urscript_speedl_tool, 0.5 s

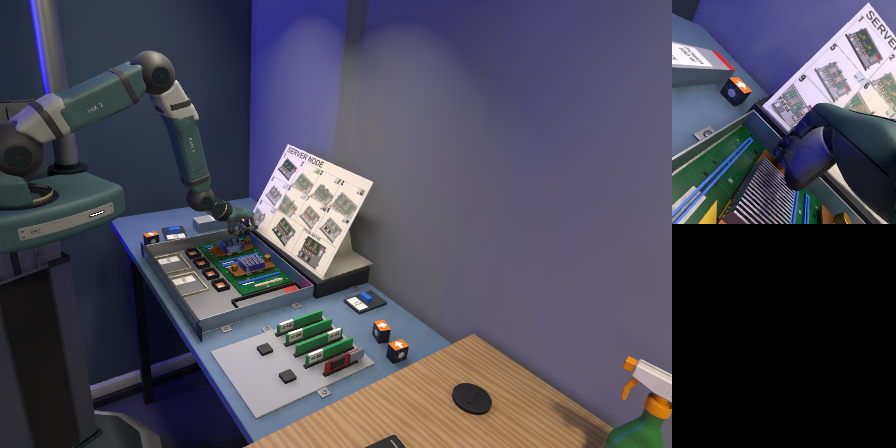R -232 656 1330, 19 97 18, 70 -26 66, 0, tips 21 44 80, 18 48 125, 6 44 75. Base. Camera 1548, 4 40 92, 100 -9 0

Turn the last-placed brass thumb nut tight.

speedl(in_tool([-0.039, -0.005, 0.002, 0.00, -0.01, 0.07]), a=5)
rq_move(255)
set_thumb([0.000, 0.000, 0.000])
set_index([0.000, 0.000, 0.000])
set_middle([0.000, 0.000, 0.000])
set_base([0.000, 0.000, 0.000])
